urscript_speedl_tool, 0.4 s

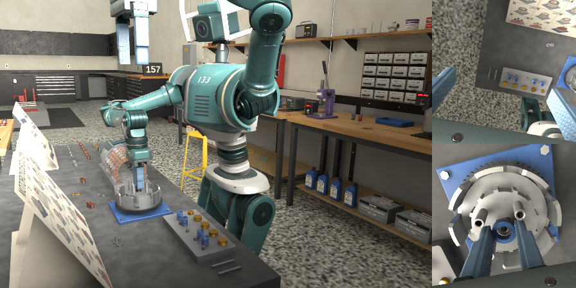R -246 384 1040, 0 100 0, -47 0 88, 27. L -150 -6 631, 0 100 0, -47 0 88, 110. Base. Camera 1355, 0 23 97, 100 -1 0

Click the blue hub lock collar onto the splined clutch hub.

speedl(in_tool([0.000, 0.000, 0.018, 0.00, 0.00, 0.00]), a=5) # right
rq_move(255) # right
speedl(in_tool([0.000, 0.000, 0.000, 0.00, 0.00, 0.00]), a=5) # left
rq_move(0) # left
set_base([0.000, 0.000, 0.000])
